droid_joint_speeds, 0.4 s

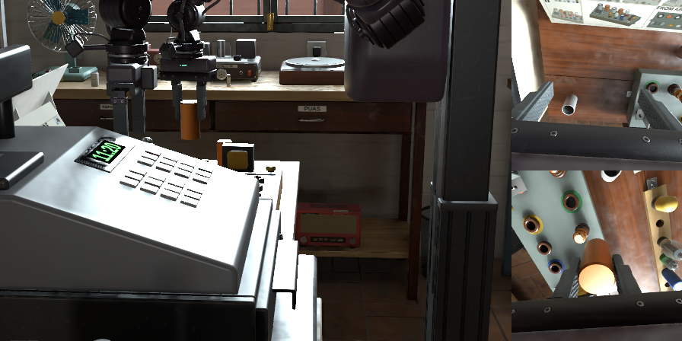R joints 118 15 -115 98 -69 25 96, 464 -30 224, -1 0 -100, 97 -24 -1, 39. L joints -38 137 29 95 -66 33 129, 508 350 264, 0 0 -100, -2 -100 0, 110. Torso joints 806. Base. Camera 205 1701 561, 7 -96 -26, -100 -7 0

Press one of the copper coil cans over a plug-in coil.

[-0.01, -0.61, 0.13, -0.36, 0.04, 0.14, -0.08, 0.76, 0.00, 0.00, 0.00, 0.00, 0.00, 0.00, 0.00, 0.00, -0.002, 0.000, 0.000, 0.000]
